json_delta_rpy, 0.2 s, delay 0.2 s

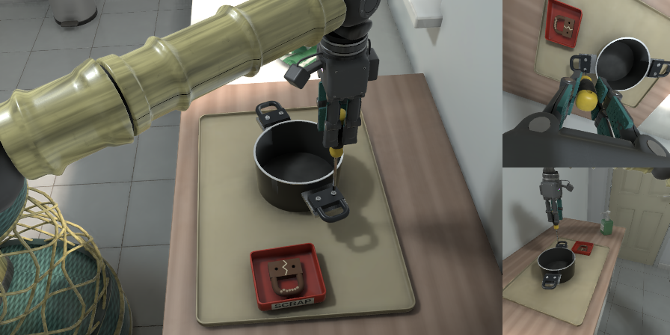R 857 -45 240, 1 0 -100, -28 96 -1, 27. Camera 845 -688 836, -13 67 -73, 99 14 -5

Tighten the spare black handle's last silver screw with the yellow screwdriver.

{"arm": {"position": {"x": -0.1, "y": -0.8, "z": -0.4}, "rotation": {"roll": 0.2, "pitch": -0.2, "yaw": 23.0}, "grip": 0.16}}
